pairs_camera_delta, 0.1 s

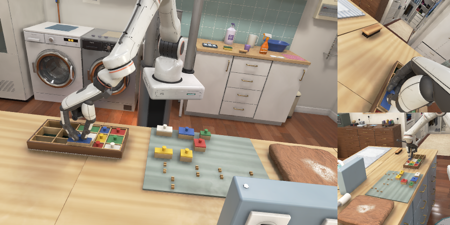R -311 77 829, -9 89 46, -100 -7 -6, 4, tips 21 55 176, 33 80 178, 9 82 177, -15 61 79, -31 59 72. Base. Camera 579, 12 -87 -48

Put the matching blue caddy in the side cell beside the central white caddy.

position x=+0 y=+5 z=+2 grip=-4 thumb thumb_x=+2 thumb_y=+16 thumb_z=-6 index index_x=-2 index_y=-8 index_z=-3 middle middle_x=+0 middle_y=-7 middle_z=-3 ring ring_x=+0 ring_y=+0 ring_z=+0 little little_x=+1 little_y=+0 little_z=+0 | base forward=+0 left=+0 turn_left=+0.0
